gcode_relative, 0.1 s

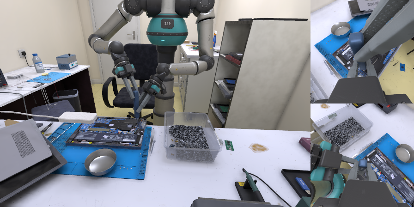R 354 -134 178, 40 41 -82, 71 -71 -1, 19. L 354 -127 107, 50 -51 -70, -71 -71 0, 19. Camera 992 -1 472, -89 -6 -46, -7 100 1

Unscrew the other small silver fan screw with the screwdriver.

T1 G91 G1 X0.0 Y0.0 Z0.0 A0.0 B0.0 C0.0 S1.3
T2 G91 G1 X0.0 Y0.0 Z-1.0 A0.0 B0.0 C0.0 S0.2
